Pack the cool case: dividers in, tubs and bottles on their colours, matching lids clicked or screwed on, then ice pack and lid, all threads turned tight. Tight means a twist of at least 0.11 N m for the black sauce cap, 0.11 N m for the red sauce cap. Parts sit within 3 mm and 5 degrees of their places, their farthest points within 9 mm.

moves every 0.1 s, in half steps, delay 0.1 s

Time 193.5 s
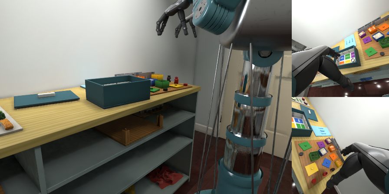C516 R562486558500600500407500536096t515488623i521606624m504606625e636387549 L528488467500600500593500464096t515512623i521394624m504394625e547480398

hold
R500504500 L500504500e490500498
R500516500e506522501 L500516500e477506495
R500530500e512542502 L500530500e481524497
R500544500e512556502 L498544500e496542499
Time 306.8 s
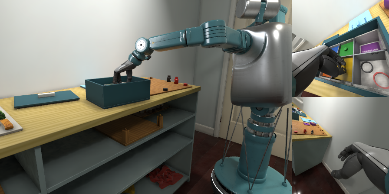C516 R679509664477595477407485533048t515515624i521578626m504578625e731438609 L473552470499600501598501478007t515465625i525445625m506441625e562491437

hold
Lt501493498i499504499m500504498
L500502498t499500500i500501500m500501500
L500500498t500501500i500499500m500499500
L500498500t500502500i500498500m500498500
L500494500t500502500i500498500m500498500
L500486500t500502500i500497500m500497500
L500472500t500505500i499492500m500494500
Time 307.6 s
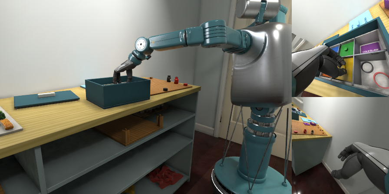C516 R679509664477595477407485533048t515515624i521578626m504578625e731439609 L473551470499600500598501478013t514468625i525442626m506438626e562491437

L500460500t501500500i499496500m500500499
L502440502t501504500i499493500m500496500
L504426512
L507436545500498500500m500497500
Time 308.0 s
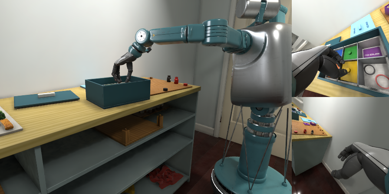C516 R679509664477595477407485533048t515515624i521578626m504578625e731438609 L473541470499600500598501479022t515471625i524435626m506434625e563490436

L512458583500494500500e478504517
L516480605500492500500
L519494610500494500500
L519502610500494500500
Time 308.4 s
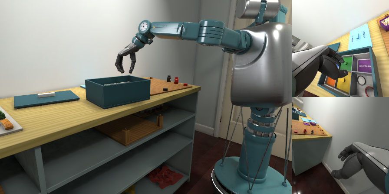C516 R679509664477595477407485533048t515515624i521578626m504578625e731439609 L475533485499600500598501482026t515473625i524433626m506433625e560490439

L519504612500494500500
L519508612500492500500
L519510610500492500500
L518514608500494500500
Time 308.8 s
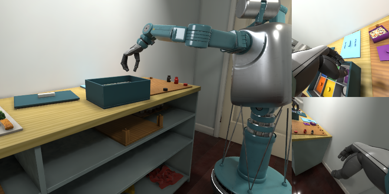C516 R679509664477595477407485533048t515515624i521578626m504578625e731439609 L480534511499600500599501488026t515473625i524433626m506433625e551492448

L518520608500494502500
L518528607500494502500
L517536603500494500500
L516542593500494500500
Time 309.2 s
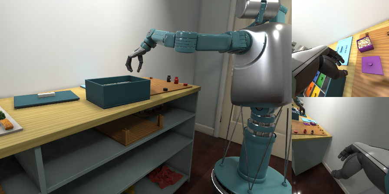C516 R679509664477595477407485533048t515515624i521578626m504578625e731438609 L484539533498600500600502492026t515473625i524433626m506433625e542497463

L514548581500494500500e480520566
L511550559
L506546538
L503540518
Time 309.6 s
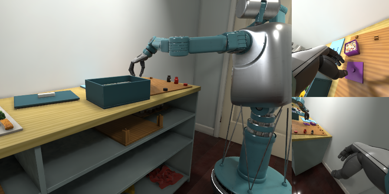C516 R679509664477595477407485533048t515515624i521578626m504578625e731438609 L487549548499600500600501495026t515473625i524433626m506433625e538502477

L501528506
L500514500
hold
hold
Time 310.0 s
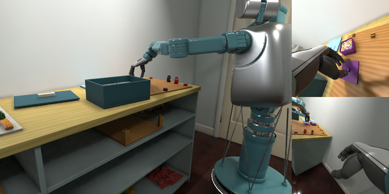C516 R679509664477595477407485533048t515515624i521578626m504578625e731438609 L487554550499600500600501495026t515473625i524433626m506433625e537504479

hold
L500518500500498500500
L500534500
L500536500
L500528500t500495500i500505500m500503500
